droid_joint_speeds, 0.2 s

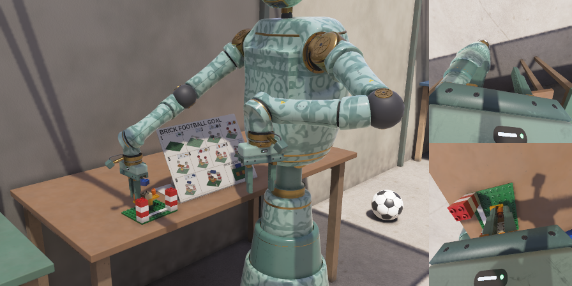R joints 53 16 -67 46 80 -85 35, 526 -194 75, -1 1 -100, 30 -95 -1, 14. L joints 35 69 -50 126 101 -108 -15, 327 322 250, 0 1 -100, 98 -17 0, 51. Torso joints 458. Base. Camera 923 1257 692, -42 -86 -28, -90 44 -1

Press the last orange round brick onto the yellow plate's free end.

[0.01, -0.03, 0.00, -0.07, 0.00, 0.02, -0.05, 0.93, 0.00, 0.00, 0.00, 0.00, 0.00, 0.00, 0.00, 0.54, 0.000, 0.000, 0.000, 0.00]
